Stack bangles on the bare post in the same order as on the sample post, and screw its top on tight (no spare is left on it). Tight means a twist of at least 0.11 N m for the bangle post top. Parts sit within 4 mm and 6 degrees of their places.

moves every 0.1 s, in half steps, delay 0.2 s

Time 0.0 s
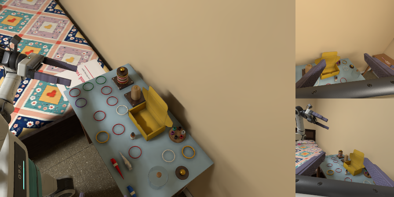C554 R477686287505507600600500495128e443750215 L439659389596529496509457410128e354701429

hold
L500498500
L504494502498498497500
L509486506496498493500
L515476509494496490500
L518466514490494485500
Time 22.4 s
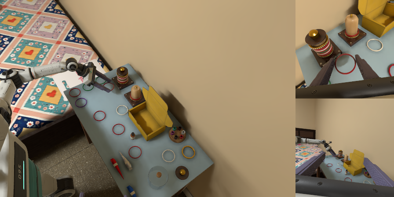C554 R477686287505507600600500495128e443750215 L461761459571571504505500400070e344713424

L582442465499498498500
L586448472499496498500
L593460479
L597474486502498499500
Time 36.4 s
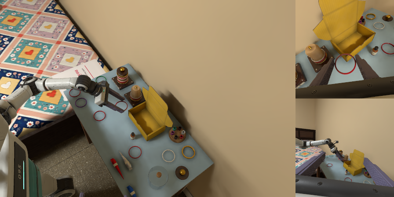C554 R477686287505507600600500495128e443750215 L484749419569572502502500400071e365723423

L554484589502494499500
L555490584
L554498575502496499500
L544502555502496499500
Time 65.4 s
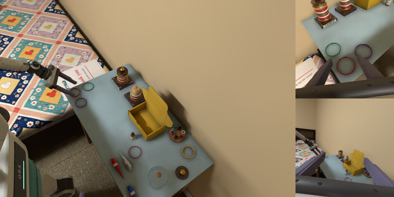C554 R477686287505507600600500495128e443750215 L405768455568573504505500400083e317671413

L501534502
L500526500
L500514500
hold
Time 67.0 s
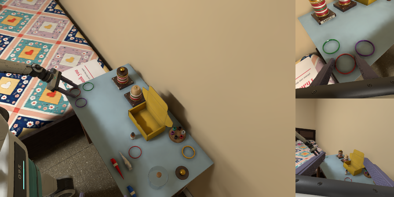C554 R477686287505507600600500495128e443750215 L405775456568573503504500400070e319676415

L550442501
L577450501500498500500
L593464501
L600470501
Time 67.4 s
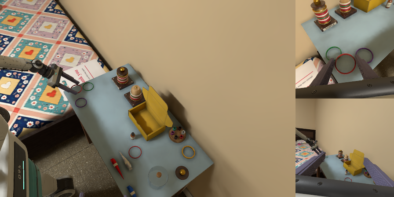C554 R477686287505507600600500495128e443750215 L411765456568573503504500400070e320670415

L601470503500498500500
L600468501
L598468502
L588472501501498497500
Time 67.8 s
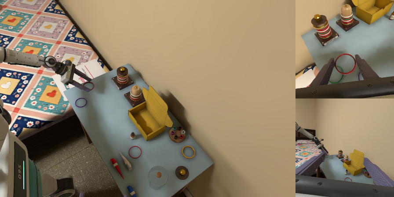C554 R477686287505507600600500495128e443750215 L432758456567574504505500400070e332667421

L577476501
L572476502
L568476502
L565478502500498500500e553494509
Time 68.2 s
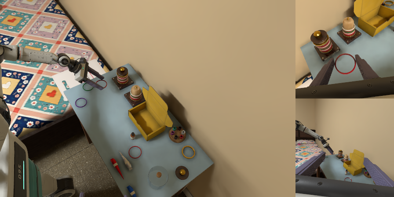C554 R477686287505507600600500495128e443750215 L451752456568574504506500400070e343670426

L569476501e569472504
L584474499501498497500e584464499
L596476499e594472495
L601480491e598482490
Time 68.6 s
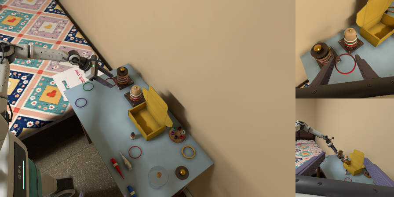C554 R477686287505507600600500495128e443750215 L466747457567574505507500400070e356670428

L601488484e597490486
L595496478e593498482
L583504474e580502480
L562506478502498499500e558504483
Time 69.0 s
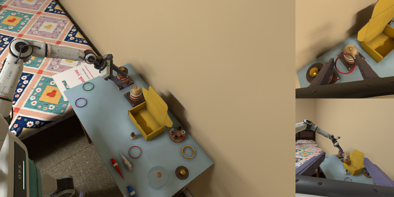C554 R477686287505507600600500495128e443750215 L488743455568573505508500400070e377665426

L538504485
L517502494
hold
hold
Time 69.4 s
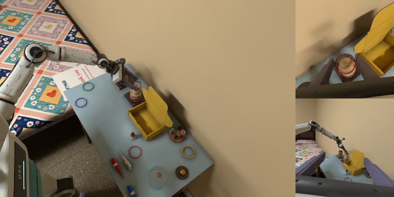C554 R477686287505507600600500495128e443750214 L502744450568573506509500400070e391666422

hold
hold
L498512501
L498526501
L500534500
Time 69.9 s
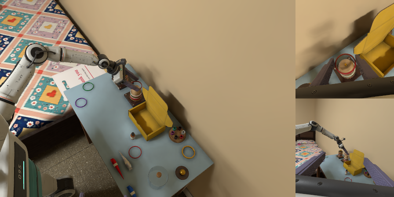C554 R477686287505507600600500495128e443750215 L503744450568573506509501400070e391666422

L500534500
L500534500
L500534500e513512499
L500530500e519502493
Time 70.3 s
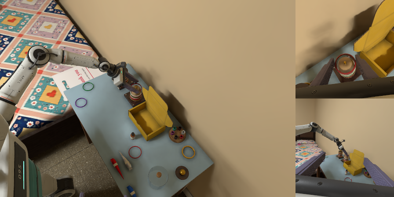C554 R477686287505507600600500495128e443750215 L503751450568573506509501400070e393670423

L500524500500500500513e520496490
L500512500e513498494
Le503498498
L500500500
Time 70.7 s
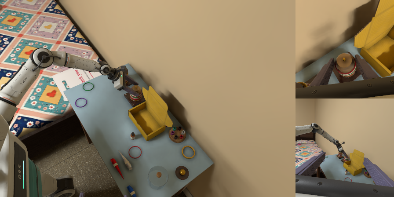C554 R477686287505507600600500495128e443750215 L503757450568573506509500400070e396671421

hold
hold
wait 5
L480498498
L457494496
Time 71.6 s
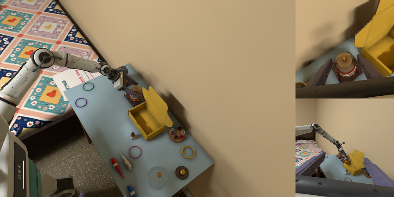C554 R477686287505507600600500495128e443750215 L503758450568573506509500400083e396671421

L431490492
L414492483499496498500
L409496468500492496500
L413500451502488492500
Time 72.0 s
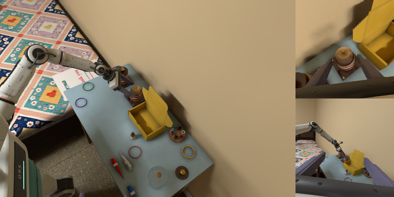C554 R477686287505507600600500495128e443750215 L494756449568573507509501400083e389666423

L419504435501488487500
L426506428501496487500
L438504435501512487500
L450500447501526490500
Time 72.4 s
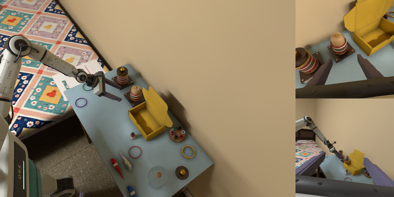C554 R477686287505507600600500495128e443750215 L475756439572568513517500401083e375655422

L463498460500534493500
L474498469500536496500
L479500478499536498500e417588507
L484500482499536498500e447574502
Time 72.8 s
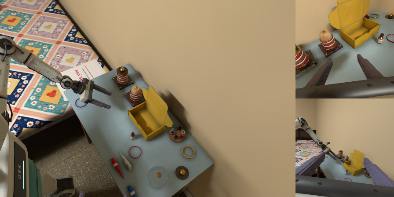C554 R477686287504507600600500496128e443750215 L463756427579562501501500400083e354664426

L490496476501538497500
L492492469501538497500
L499492453500536500500
L510496433500534500500
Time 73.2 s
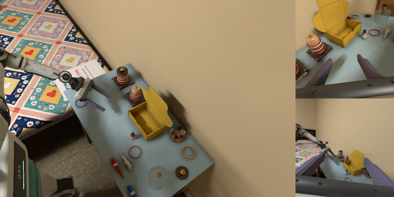C554 R477686287505507600600500495128e443750215 L459756421577560479473500404083e342680427

L523500417501524502500
L537500408500510504500
L546500407502498506500
L552500410503490505500
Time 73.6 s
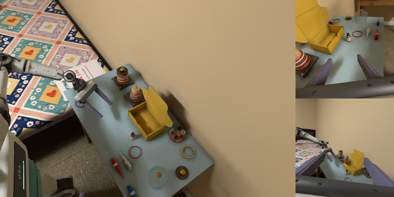C554 R477686287505507600600500495128e443750215 L461755407569560461450500413083e343690428

L555500411503486505500
L556500413503484505500
L556500415503482505500
L556502415502480503500
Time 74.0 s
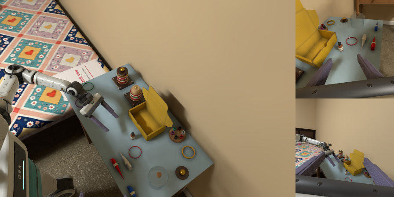C554 R477686287505507600600500495128e443750215 L472755386568564465454500411083e353709427

L556502415502480503500
L556502415503480505500
L556506427502474506500
L555514444500468504500
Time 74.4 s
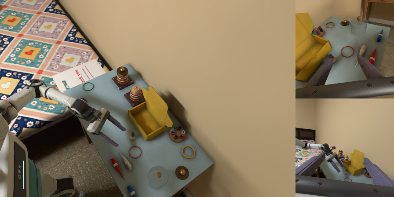C554 R477686287505507600600500495128e443750215 L484756367570567476467500406083e374727420

L545520467501464502500
L536524487501462502500
L530526502500462500500
L526528512500464500500e538498474
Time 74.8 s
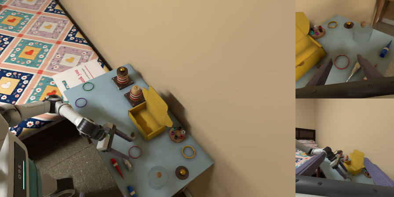C554 R477686287505507600600500495128e443750215 L496758354571570493490500401083e394738404

L522530517499466503500e546460506
L518526522500466500500e549442519
L513522520500472500500e538454512
L508514516500482500500e523474502
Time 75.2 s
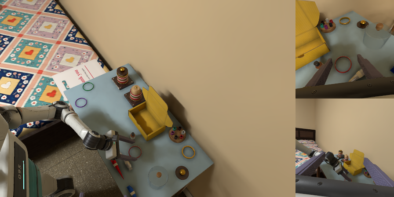C554 R477686287505507600600500495128e443750215 L502765356569571513518500402083e404737398

L504508507498490501500e512488500
hold
L499500498500500500500
hold
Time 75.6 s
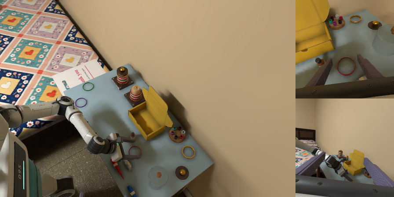C554 R477686287505507600600500495128e443750215 L504768359567571524533500406083e410730399

hold
L501514502e498496504
L501530502e500492507
L503532501e502492506
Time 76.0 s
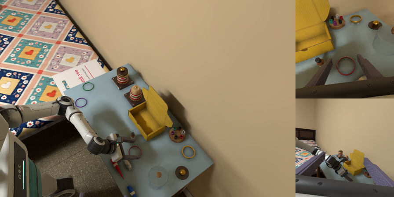C554 R477686287505507600600500495128e443750215 L504768359567571524533500406083e410730399

L500528500e503492505
L500516500e502494503
L500506500e499496503
hold
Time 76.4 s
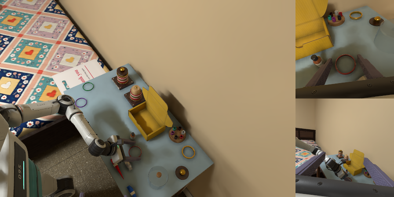C554 R477686287505507600600500495128e443750215 L504774359567571524533500406083e411729400

L500500500500500500485
hold
hold
hold
hold
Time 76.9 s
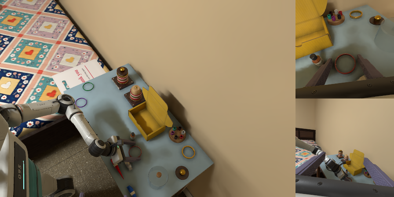C554 R477686287505507600600500495128e443750215 L504775359567571524533500406083e411728401

hold
hold
L500500500500500500496
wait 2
L500482500
L498458501
L494432499500494500500e522464505
